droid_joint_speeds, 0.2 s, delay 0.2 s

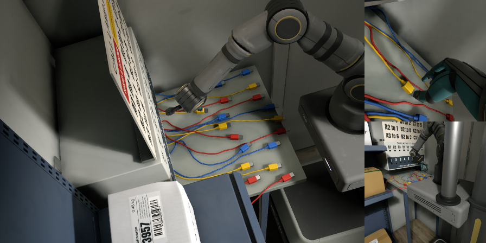R joints 34 45 26 94 -62 70 124, 457 -209 890, -11 1 -99, -23 -97 1, 15, tips 13 20 104, 13 58 105, 5 36 62. Torso joints 580. Base. Camera 509 484 1883, 2 -55 -84, -96 23 -17

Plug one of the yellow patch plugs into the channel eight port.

[0.00, 0.00, 0.00, 0.00, 0.00, 0.00, 0.00, 0.82, 0.000, 0.000, 0.000, 0.000, 0.000, 0.000, 0.000, 0.000, 0.000, 0.000, 0.000, 0.000, 0.00]
